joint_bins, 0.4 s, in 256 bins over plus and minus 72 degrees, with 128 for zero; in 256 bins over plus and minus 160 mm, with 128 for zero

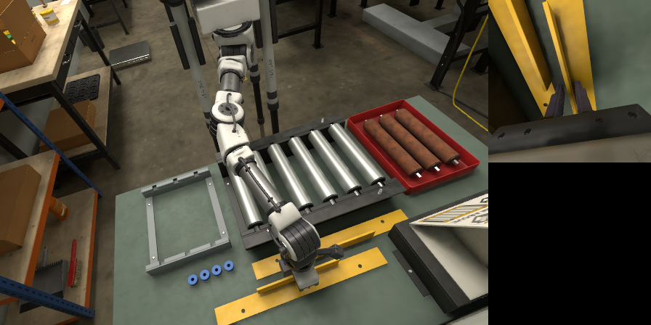R joints 26 92 -106 41 104 -81 103, 935 -72 29, 0 0 -100, 100 1 0, 20. Torso joints 611. Base. Camera 1137 -170 768, -65 8 -76, 28 95 -15

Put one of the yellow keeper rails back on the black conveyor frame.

128 128 128 128 128 128 128 1 128 128 128 128
